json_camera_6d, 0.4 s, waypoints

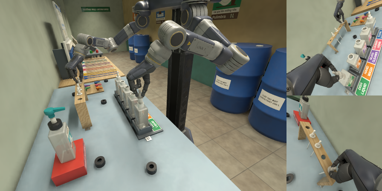R -382 -89 781, 5 89 46, -59 40 -70, 2, tips 15 33 125, 16 57 126, 6 44 74, -10 40 66, -21 40 59. L -16 -8 525, 5 88 47, 99 1 -13, 2, tips 16 -34 124, 16 -56 126, 6 -45 63, -10 -43 55, -22 -42 50. Base. Camera 1222, -5 -88 -46
{"right": {"position": [-0.382, -0.089, 0.781], "rotation": [0.805, 0.235, -0.544, -0.591, 0.400, -0.701], "gripper": 0.002, "thumb": [0.015, 0.033, 0.125], "index": [0.016, 0.057, 0.126], "middle": [0.006, 0.044, 0.074], "ring": [-0.010, 0.040, 0.066], "little": [-0.021, 0.040, 0.059]}, "left": {"position": [-0.016, -0.008, 0.525], "rotation": [0.119, -0.469, 0.875, 0.992, 0.013, -0.129], "gripper": 0.002, "thumb": [0.016, -0.034, 0.124], "index": [0.016, -0.056, 0.126], "middle": [0.006, -0.045, 0.063], "ring": [-0.010, -0.043, 0.055], "little": [-0.022, -0.042, 0.050]}, "base": [0.000, 0.000, 0.000]}

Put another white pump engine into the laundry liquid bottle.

{"right": {"position": [-0.381, -0.090, 0.781], "rotation": [0.805, 0.235, -0.544, -0.591, 0.400, -0.701], "gripper": 0.000, "thumb": [0.016, 0.045, 0.121], "index": [0.018, 0.046, 0.122], "middle": [0.006, 0.044, 0.069], "ring": [-0.010, 0.040, 0.061], "little": [-0.020, 0.041, 0.055]}, "left": {"position": [-0.015, 0.012, 0.534], "rotation": [0.120, -0.466, 0.876, 0.992, 0.014, -0.128], "gripper": 0.000, "thumb": [0.016, -0.037, 0.123], "index": [0.016, -0.053, 0.125], "middle": [0.006, -0.045, 0.064], "ring": [-0.010, -0.042, 0.056], "little": [-0.022, -0.042, 0.050]}, "base": [0.000, 0.000, 0.000]}
